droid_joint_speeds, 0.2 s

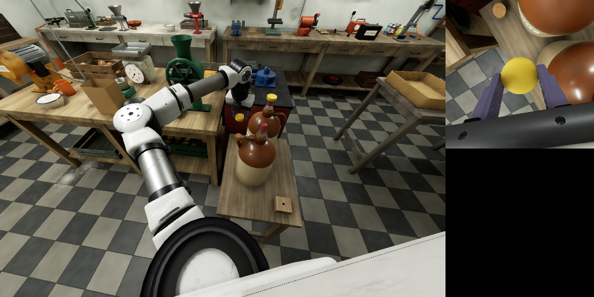R joints -27 99 85 92 87 84 152, 787 -214 311, 16 -14 -98, -61 -79 1, 45. Torso joints 636. Base. Camera 246 -16 743, 64 -13 -76, -21 -98 0

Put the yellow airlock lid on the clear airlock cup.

[0.01, 0.28, -0.30, 0.16, -0.30, 0.26, -0.17, 0.64, 0.000, 0.000, 0.000, 0.00]
